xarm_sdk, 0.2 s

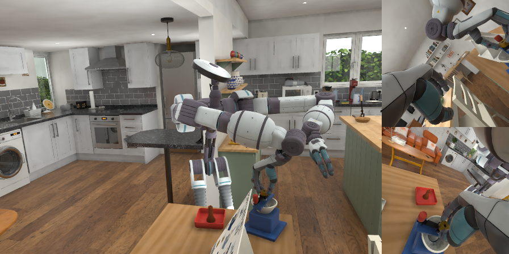R 722 27 179, 1 -1 -100, -88 -48 -1, 20, tips 21 37 153, 34 79 155, 9 77 154. L 744 300 228, 57 7 -82, -75 44 -49, 45, tips 22 -25 153, 34 -91 154, 9 -91 155. Base. Camera 1728 -460 691, -96 18 -20, 19 98 -5
right.set_servo_cartesian([722.5, 27.5, 179.4, -179.6, -0.6, -61.2])
right.set_gripper_position(145)
right.move_thumb(21.0, 37.4, 153.1)
right.move_index(33.8, 79.2, 154.9)
right.move_middle(8.8, 76.9, 154.2)
left.set_servo_cartesian([744.5, 299.6, 228.4, -149.2, 17.8, -109.8])
left.set_gripper_position(323)
left.move_thumb(21.6, -25.1, 153.2)
left.move_index(33.7, -90.6, 154.4)
left.move_middle(9.5, -90.6, 154.5)
base.move(0.0, 0.0, 0.0)

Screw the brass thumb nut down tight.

right.set_servo_cartesian([723.3, 25.5, 179.4, -179.5, -0.1, -87.7])
right.set_gripper_position(39)
right.move_thumb(25.9, 67.5, 142.8)
right.move_index(31.2, 63.2, 149.8)
right.move_middle(7.7, 63.6, 148.2)
left.set_servo_cartesian([744.2, 298.8, 229.0, -149.1, 17.8, -109.8])
left.set_gripper_position(326)
left.move_thumb(21.7, -24.9, 153.2)
left.move_middle(9.5, -90.5, 154.5)
base.move(-0.1, -0.1, 0.0)
